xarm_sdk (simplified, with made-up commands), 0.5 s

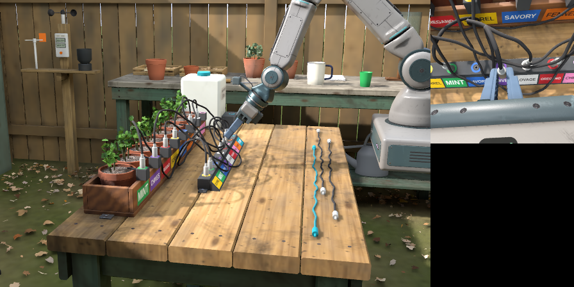R 609 36 114, 61 3 -79, 6 -100 1, 12. Base. Camera 325 1576 487, 20 -95 -25, -98 -21 1
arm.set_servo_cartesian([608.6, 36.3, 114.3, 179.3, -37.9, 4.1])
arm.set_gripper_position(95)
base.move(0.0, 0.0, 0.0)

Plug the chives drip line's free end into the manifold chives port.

arm.set_servo_cartesian([636.1, 42.6, 78.9, 179.5, -44.8, 2.6])
arm.set_gripper_position(0)
base.move(0.1, 0.0, 0.0)
